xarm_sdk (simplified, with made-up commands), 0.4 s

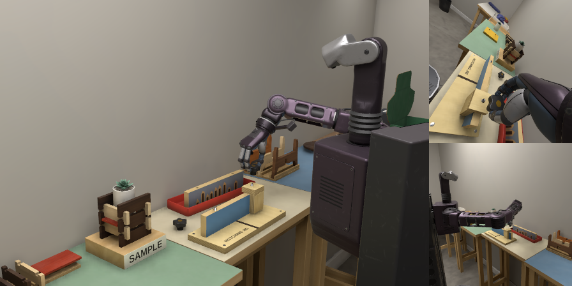R 520 -69 153, 0 0 -100, -1 100 0, 27, tips 13 18 104, 20 58 105, 5 58 105, -8 36 47, -18 35 43. Base. Camera -636 802 641, 81 -51 -28, -53 -85 1
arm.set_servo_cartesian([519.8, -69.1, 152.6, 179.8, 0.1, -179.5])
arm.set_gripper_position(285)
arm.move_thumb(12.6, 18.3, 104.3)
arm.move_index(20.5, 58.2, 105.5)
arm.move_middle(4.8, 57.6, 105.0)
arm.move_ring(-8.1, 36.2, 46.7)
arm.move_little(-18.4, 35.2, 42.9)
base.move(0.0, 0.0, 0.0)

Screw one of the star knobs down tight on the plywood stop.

arm.set_servo_cartesian([504.9, -54.7, 143.9, 179.7, 0.0, -167.0])
arm.set_gripper_position(129)
arm.move_thumb(13.9, 34.6, 100.3)
arm.move_index(18.9, 48.9, 103.2)
arm.move_middle(5.0, 50.3, 102.5)
arm.move_ring(-8.2, 35.9, 46.8)
arm.move_little(-18.1, 35.2, 42.9)
base.move(-0.1, -0.1, 0.0)
